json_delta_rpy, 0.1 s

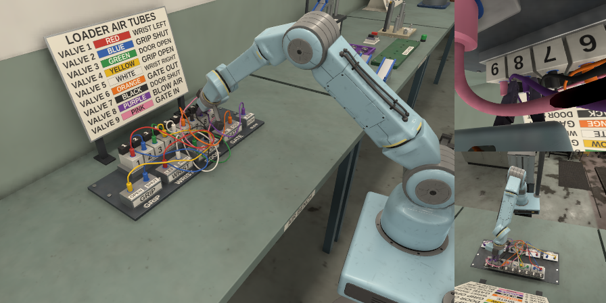R 752 -101 934, 61 -21 -76, 32 95 -1, 19. Base. Camera 160 735 1472, 42 -71 -57, -87 -49 -3

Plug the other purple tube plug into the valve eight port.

{"arm": {"position": {"x": -1.9, "y": 2.0, "z": 4.1}}}
